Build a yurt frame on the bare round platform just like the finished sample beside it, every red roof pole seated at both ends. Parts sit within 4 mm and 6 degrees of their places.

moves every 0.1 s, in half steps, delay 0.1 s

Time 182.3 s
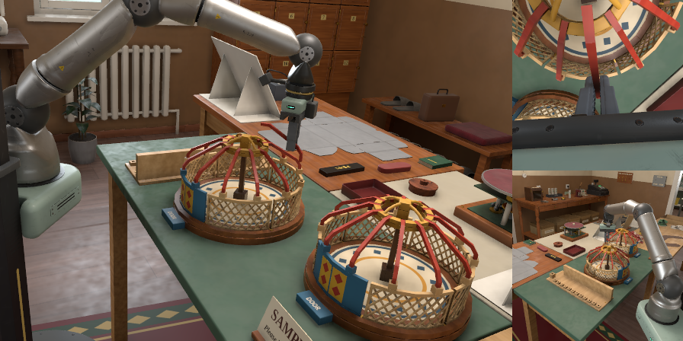C523 R535613532499600500529500596006e447535530

R500530502
R498512502
hold
R500500500
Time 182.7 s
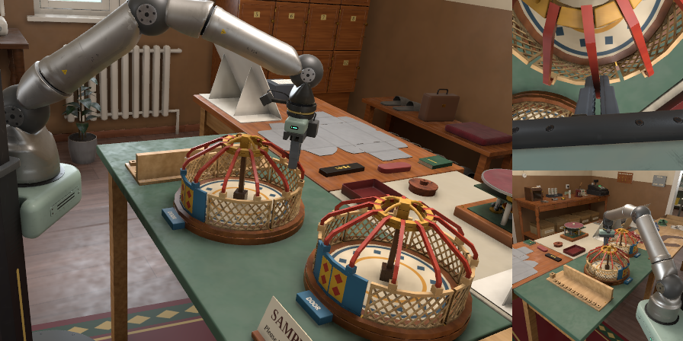C523 R536619532500600500528500596006e448536530

hold
R500500500502500502500
R500498500504500506500
R500498500503500508500
hold
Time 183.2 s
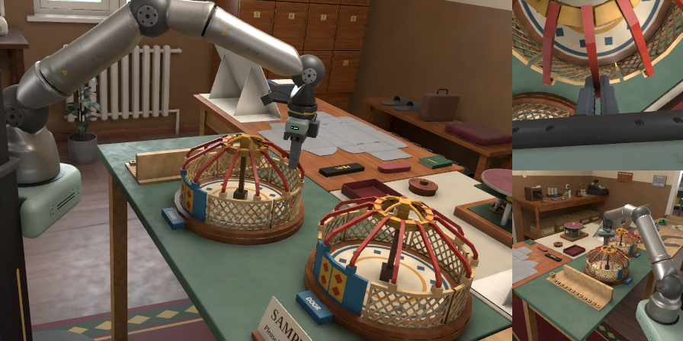C523 R535618532498600501528499596006e449537530

hold
hold
R500504500
R500506500
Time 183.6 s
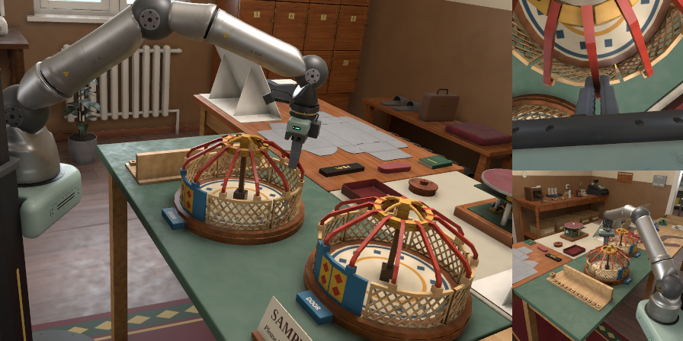C523 R535618532496600502528499596006e450538529

R500508500
R500510500
R500512500
R500510500
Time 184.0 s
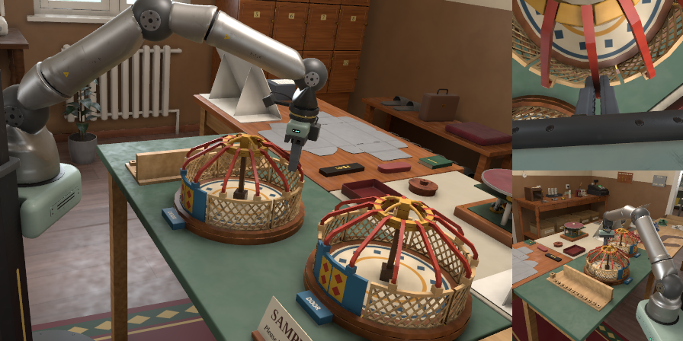C523 R535621532496600502528499596006e450538529

R500510500
R500510500
hold
hold
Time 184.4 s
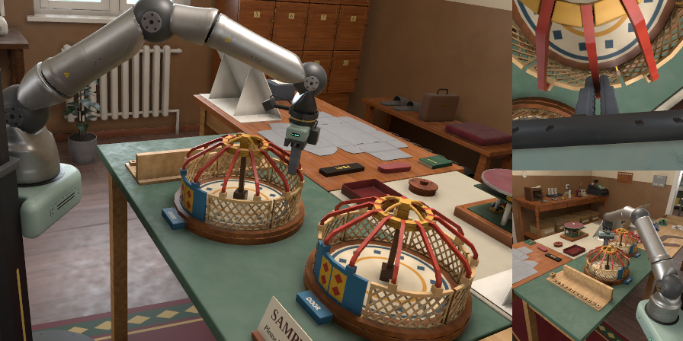C523 R535622532496600502528499596006e451539529

R500502500500500500540
R500502500500500500540
R500502500500500500540
R500500500500500500530
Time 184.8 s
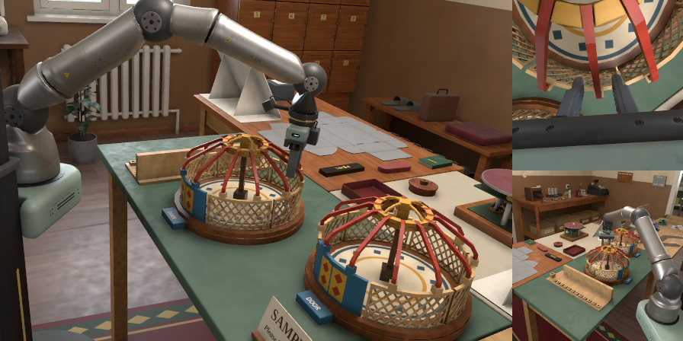C523 R535623532496600502528499596046e451539529

hold
hold
R500494500
R500476500
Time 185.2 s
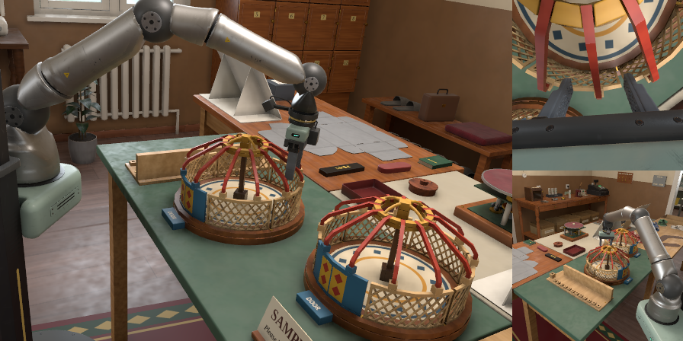C523 R535622532496600502528499596066e451539529

R500452500
R498422500
R496398502498500498500
R488386503
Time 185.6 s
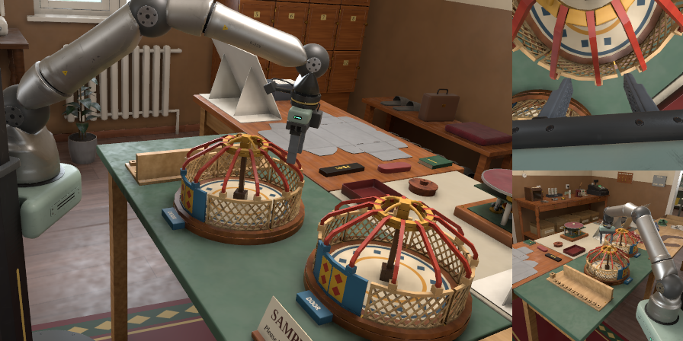C523 R535609532496600502528499596066e449536529

R477384506498500496500
R471390508
R469400510498500498500
R477426506
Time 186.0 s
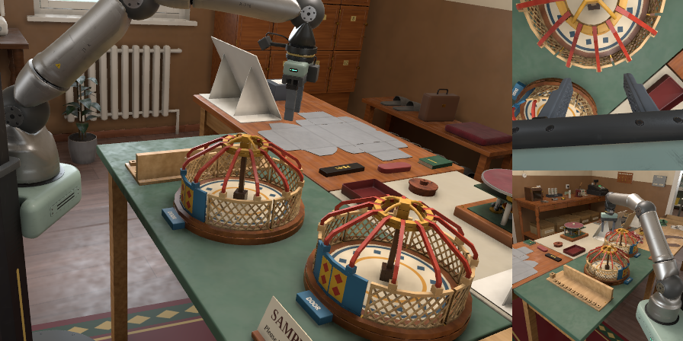C523 R530584533499600501528500596066e441528530

R484454503
R492480501500500500500
R498496502
hold
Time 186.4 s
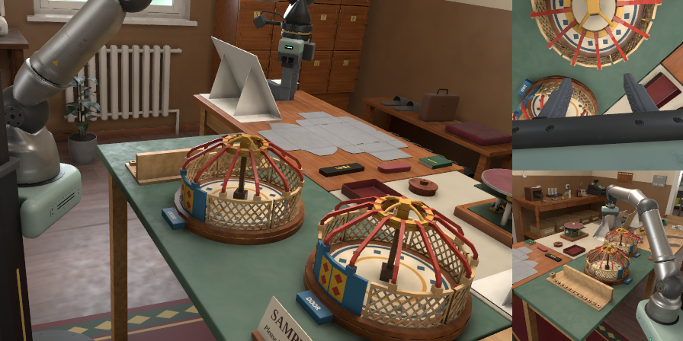C523 R527575534500600500528500596066e437525531

hold
hold
hold
hold
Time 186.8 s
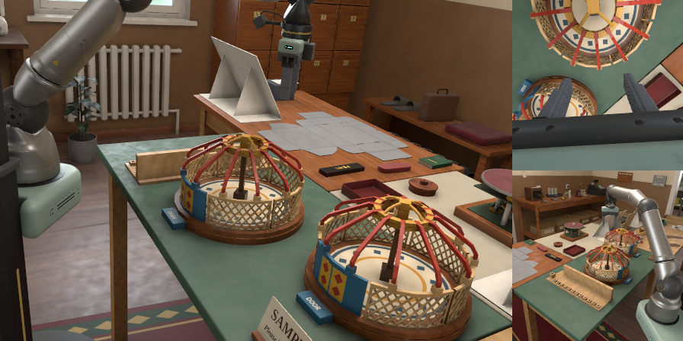C523 R527575534500600500528500596066e437525531

hold
hold
hold
hold
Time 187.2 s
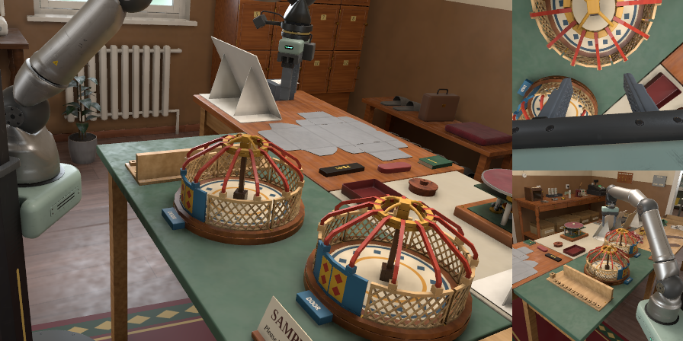C523 R527575534500600500528500596066e437525531

done
